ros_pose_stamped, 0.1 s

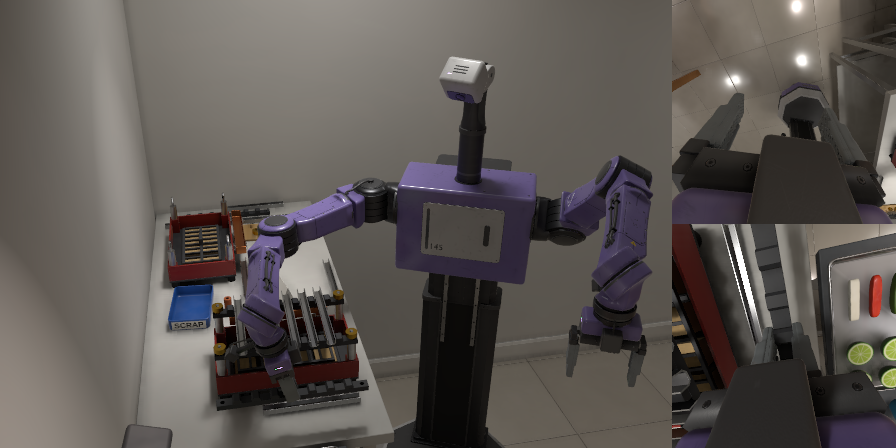R 604 -295 987, -12 23 -97, 90 44 0, 22. L 602 300 1162, 0 0 -100, 0 -100 0, 94. Base. Camera 1667 109 1975, -85 -24 -46, -27 96 -1
right_pose: {position: {x: 0.6039, y: -0.2948, z: 0.9868}, orientation: {x: -0.524, y: -0.842, z: -0.067, w: 0.110}}
right_gripper: {position: 0.0219}
left_pose: {position: {x: 0.6021, y: 0.3002, z: 1.1618}, orientation: {x: -1.000, y: 0.000, z: 0.001, w: 0.000}}
left_gripper: {position: 0.0940}
base: {forward: 0.0000, left: 0.0000, turn_left: 0.000}

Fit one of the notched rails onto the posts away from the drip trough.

right_pose: {position: {x: 0.5960, y: -0.3023, z: 1.0576}, orientation: {x: -0.581, y: -0.804, z: -0.074, w: 0.105}}
right_gripper: {position: 0.0000}
left_pose: {position: {x: 0.6011, y: 0.3005, z: 1.1619}, orientation: {x: -1.000, y: 0.000, z: 0.000, w: 0.000}}
base: {forward: -0.0001, left: 0.0000, turn_left: 0.000}
